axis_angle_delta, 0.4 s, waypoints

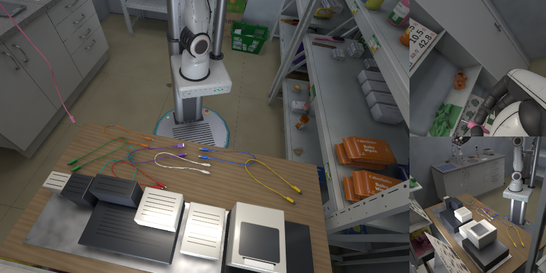R 414 -532 654, 95 0 -31, -8 -96 -27, 0, tips 25 53 154, 26 77 157, 9 64 89, -14 61 79, -31 60 72. Base. Camera 963 -202 810, -54 18 -82, 23 97 5

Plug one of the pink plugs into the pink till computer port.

position: -3.8 -7.7 0.0; rotation: 0.35 -0.43 -0.83 6.7; thumb: 0.3 2.6 -1.5; index: 0.6 -2.5 -1.8; middle: 0.0 -0.1 0.1; ring: 0.0 0.0 0.0; little: 0.0 0.0 0.0
